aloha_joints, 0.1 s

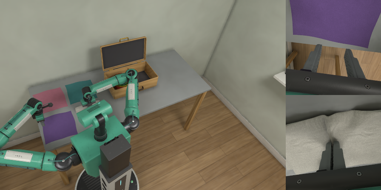R joints 109 37 -109 118 -80 77 -96, 490 -128 815, 1 0 -100, -12 -99 0, 2. L joints 111 55 -94 118 107 -95 -37, 484 241 918, 0 -1 -100, -98 20 0, 44. Torso joints 441. Base. Camera -577 311 2293, 48 -46 -75, -60 -79 11
[1.930, 0.952, -1.641, 2.065, 1.859, -1.661, -0.650, 0.40, 1.907, 0.646, -1.897, 2.054, -1.394, 1.343, -1.679, 0.02, 0.441, 0.000, 0.000, 0.000]

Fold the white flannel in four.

[1.930, 0.953, -1.641, 2.066, 1.859, -1.660, -0.650, 0.40, 1.918, 0.647, -1.886, 2.054, -1.380, 1.356, -1.680, 0.00, 0.441, 0.000, 0.000, 0.000]
